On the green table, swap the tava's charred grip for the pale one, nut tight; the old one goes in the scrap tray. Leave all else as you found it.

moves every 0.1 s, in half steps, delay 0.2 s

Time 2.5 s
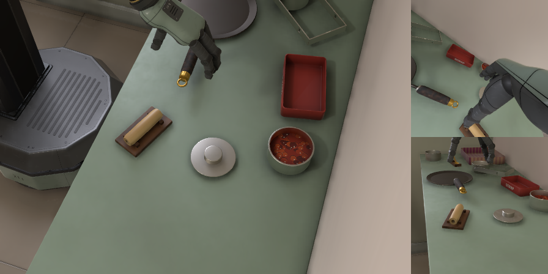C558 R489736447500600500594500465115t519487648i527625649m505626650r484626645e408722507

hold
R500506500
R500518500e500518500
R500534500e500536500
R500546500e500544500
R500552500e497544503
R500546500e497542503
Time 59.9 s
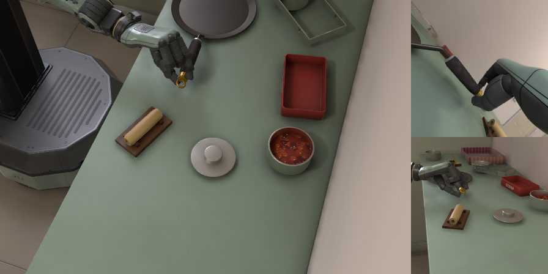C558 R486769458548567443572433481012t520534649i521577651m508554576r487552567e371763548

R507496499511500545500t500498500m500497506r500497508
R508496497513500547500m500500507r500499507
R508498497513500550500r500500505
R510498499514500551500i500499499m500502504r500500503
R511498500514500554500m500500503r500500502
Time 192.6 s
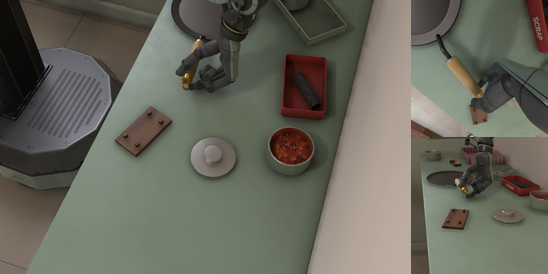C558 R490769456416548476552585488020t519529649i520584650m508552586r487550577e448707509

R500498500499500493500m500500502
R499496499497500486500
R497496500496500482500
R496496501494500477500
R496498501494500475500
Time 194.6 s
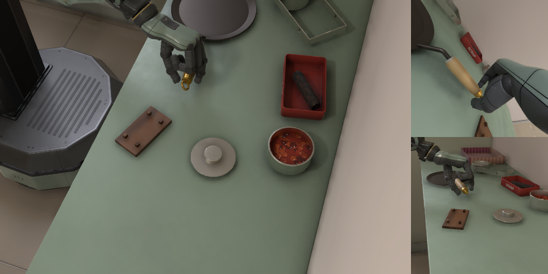C558 R489768456513588454594475478020t519529649i520584650m508552589r487548579e390759533

R493508501489500455500
R493510501490500459500
R494508500492500466500
R496508499494500477500
hold
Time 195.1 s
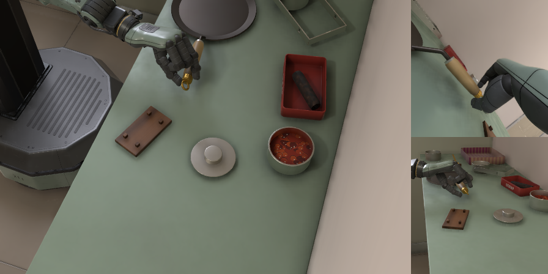C558 R488768457549568445573434483020t519529649i520584650m508552589r487548579e374763545

R501504499500500497500
R501502499
R500500500
hold
hold
Rt500503500i500496500
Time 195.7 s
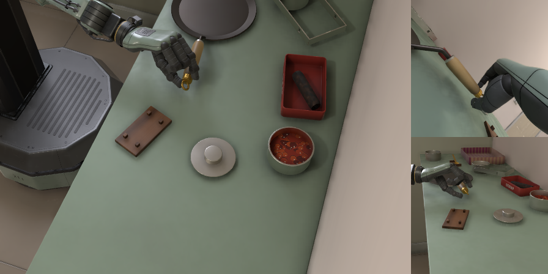C558 R488769457554563444568428485020t519529649i520584650m508552589r487548579e371763547

Rt500505500i501494500
Rt500505500i501493500
Rt500504500i501493500
Rt500504500i500494500
R503500500t500501500i500499499
R503500500501500507500t500505499i501492498m500500499r500500499
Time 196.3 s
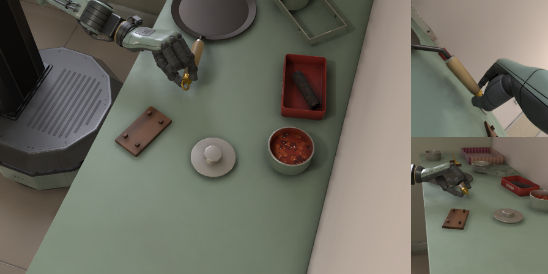C558 R488769457554563444568428485011t520534649i521577651m508552589r487548579e371763547

R503498500503500517500t501512497i502487496m500500496r500500497
R506496500507500530500t502517495i503482495r500500496
R507496499508500540500m500500496r500500496
R507494499510500544500t502517495i503483495m500500496r500500497
R507494499510500547500m500500496r500500497
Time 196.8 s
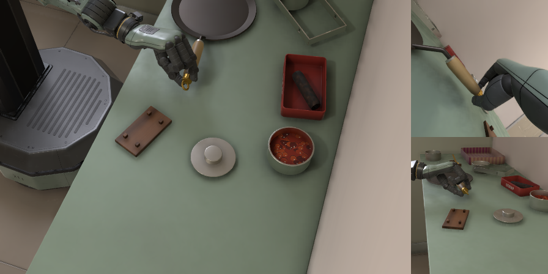C558 R489769457548569445574435484009t519536649i521575650m508552587r487548577e374763544

R510494499511500548500m500500496r500501497
R510496499511502551500
R510498499511500554500m500500496r500501497
R510498499511500554500
R510498499513500552500m500501497r500501497
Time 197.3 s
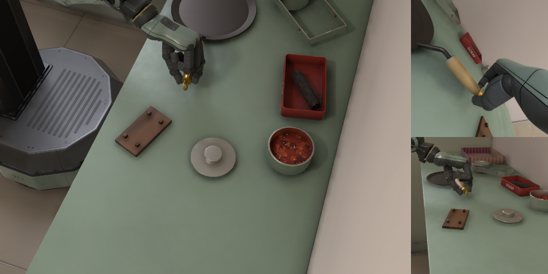C558 R489769456510588454595478478008t520536648i522574650m508552580r487549572e391758532

R510500499513500552500
R510500499513500552500
R511502500513500552500m500501499r500502499
R508502500511500548500
R508502500510500544500
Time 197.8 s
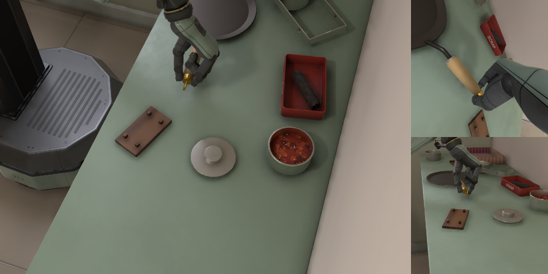C558 R490769456465587464593529478008t520537648i522574650m508553577r487550568e416745520

R508502500510500541500
R506502500507500535500t502514496i502485495
R506502500506500531500t501511497i501488496
R506502500506498525500t501509498i501489497
R504502501506498525500t501507498i501491497
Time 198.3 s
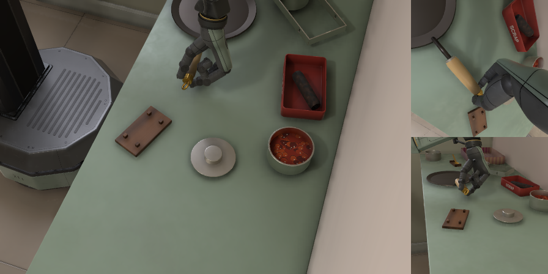C558 R490769456432568473573567483008t520537648i522574651m508554576r487552567e435728513

R503502500506500523500t501509498i501489497
R503502500503500517500t501508498i501490497
R501500501503500508500
Rt501507499i501491498
hold
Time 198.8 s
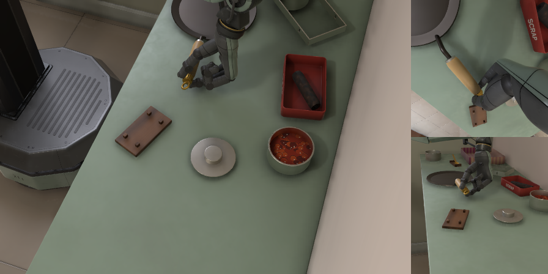C558 R491769456418551475555582487009t520536648i521575650m508554576r487552567e446712510

hold
Rt501507498
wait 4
R500498500
hold
hold
Rt501504499i501495499
Rt500501500i500499500
R499498501499500501500t500499500i500501500
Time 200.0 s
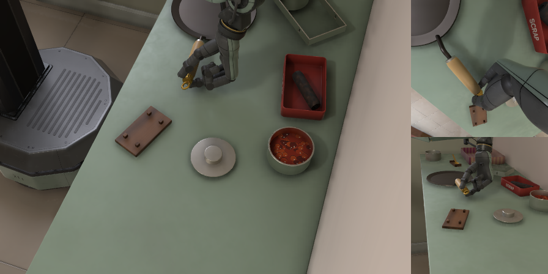C558 R491769456417551476555583488010t520536649i521575651m508554576r487552567e446710509

R499498501499500499500
R500498500497500492500t500499500
R499496499496500484500t500498500i500500499
R497496500494500477500t500495500i499504499
R494496500494500475500t500493500i499508499m500498504r500498505
R493496501494500472500t500496500i499506500m500499504r500496508
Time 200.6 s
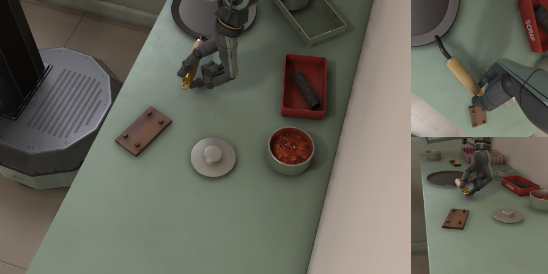C558 R491769456420554475558580486012t519535649i521577651m508554576r487552567e443716511

R494496500494500472500t500499500i500502500m500499510r500497508
R494498500493500470500m500499509r500499506
R494498500493500465500m500498505r500500504
R493496501492502460500i500499500m499500503r500500503
R490496501489502455500m499501502
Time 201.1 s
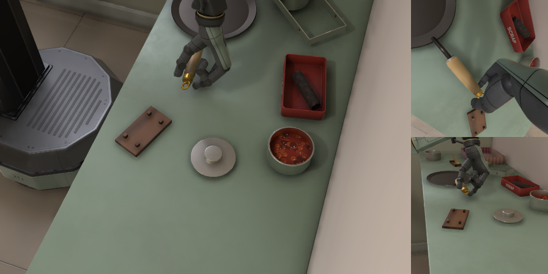C558 R490768456439573470579559482020t519529649i520584650m508552586r487548576e431732515

R489498503489500449500
R489500503489500446500m500501502
R489500500489500443500
R489502500487500442500
R487502501487500445500
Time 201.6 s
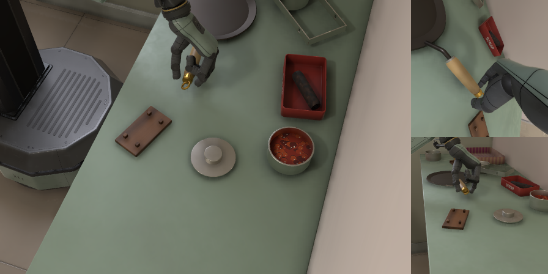C558 R490768456476589462596516478020t519529649i520584650m508552589r487548579e410749523

R489504503487500448500
R492506503489500449500
R493506501490500450500
R493508501489500452500
R493508501489500452500
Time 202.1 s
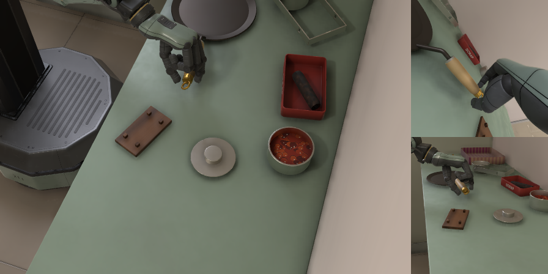C558 R489768457518586452593469479020t519529649i520584650m508553590r487548579e385760536

R494510500490500459500
R494508497493500470500
R497508497496500482500
R499506499499500490500
R500502500
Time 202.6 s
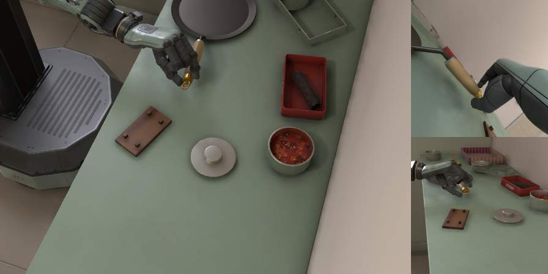C558 R488768457550567445572433483020t519529649i520584650m508553590r487548579e372763546

hold
hold
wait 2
Rt500501500i500498500
R503500500t500505500i500495500
Ri500495500
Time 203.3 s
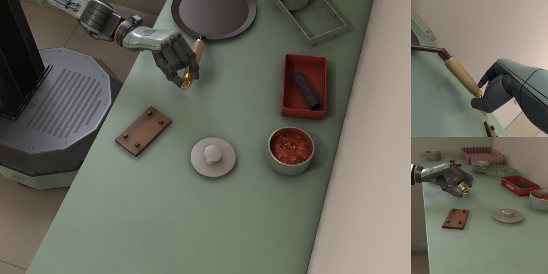C558 R488768457554563444568428484020t519529649i520583650m508553590r487548579e371763547

Rt500505500i500494500
Rt500504500i501494500
R500500500500500503500t500499500i501494500
R501498501500498508500i500497500
R504498501503498517500t501507498i501494498m500500499r500500499
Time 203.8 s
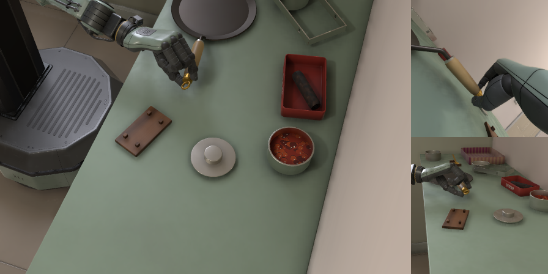C558 R488769457554563444568428484011t519535649i521576651m508553590r487548579e372763547

R506498500507500530500t501514497i502488496m500499496r500500497
R507496499508502540500t502518495i503483494r500500496
R507496499510502544500m500500496r500500496
R508496497510500547500m500500496r500500497
R508496497511500548500t501515496m500500496r500500497
